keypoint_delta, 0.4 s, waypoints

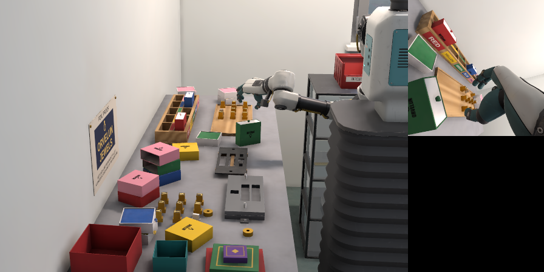R 174 585 2013, -5 77 63, -85 -37 38, 52, tips 15 15 125, 23 81 125, 6 82 125, -10 40 65, -21 39 59. Base. Camera 738, 0 34 94, 100 0 0

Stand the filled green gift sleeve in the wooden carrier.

R490486526501535389525552450t500495500i500502500m500501500r500500501l500500500 B500500500
